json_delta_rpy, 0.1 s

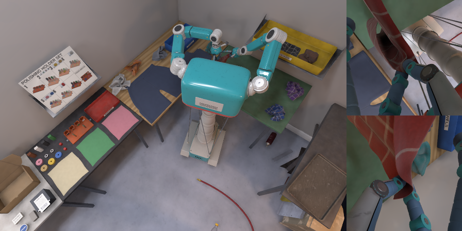R 509 -30 1062, 41 56 -72, 85 5 52, 0, tips 0 -6 125, 75 0 122, 0 5 128, -75 0 122. L 306 57 1183, -2 -14 -99, -5 -99 14, 0, tips 0 7 125, 75 0 122, 0 -2 126, -83 0 119. Base. Camera -792 -85 2350, 40 22 -89, 35 -93 -8

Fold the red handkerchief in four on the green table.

{"right": {"position": {"x": 2.2, "y": -0.4, "z": 2.5}, "rotation": {"roll": -2.1, "pitch": -1.0, "yaw": 1.9}}, "left": {"position": {"x": -0.1, "y": 0.1, "z": -2.0}, "rotation": {"roll": -0.3, "pitch": -0.2, "yaw": -0.3}}}
